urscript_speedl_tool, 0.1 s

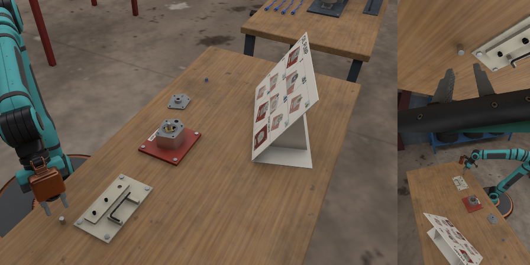R -362 744 552, 27 88 -40, 83 0 57, 34. Camera 815, 1 66 75, 100 -1 0

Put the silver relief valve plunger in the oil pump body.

speedl(in_tool([0.032, 0.003, 0.072, 0.00, 0.00, 0.00]), a=5)
rq_move(176)
